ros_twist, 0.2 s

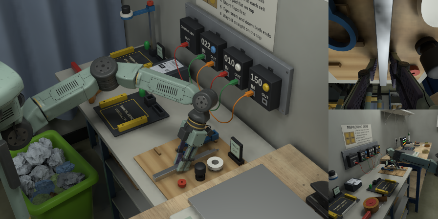R 566 -429 35, -40 14 -91, -34 -94 0, 27. Camera -363 -1208 1165, 60 54 -60, 64 -77 -6

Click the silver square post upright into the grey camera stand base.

twist: {linear: {x: 0.000, y: 0.000, z: 0.000}, angular: {x: 0.00, y: 0.00, z: 0.00}}
gripper: {position: 0.008}
